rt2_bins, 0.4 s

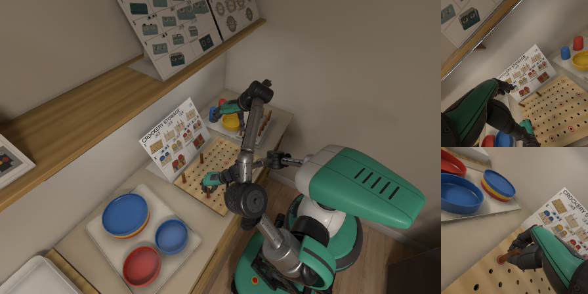R 494 83 970, 9 2 -100, 93 36 9, 9, tips 15 37 126, 21 61 126, 1 60 126, -10 40 66, -21 39 60. L 485 -58 1326, 0 0 -100, -100 0 0, 96, tips 15 12 123, 21 -106 124, 4 -106 125, -13 -107 122, -28 -104 102. Base. Camera 190 495 1895, 34 -56 -75, -83 -55 4

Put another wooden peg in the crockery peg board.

0 128 128 129 128 128 128 220 129 122 130 128 134 129 127 135 130 128 128 128 128 128 128 128 128 128 128 128 128 0 128 128 128 128 128 128 128 128 128 128 128 128 128 128 128 128 128 128
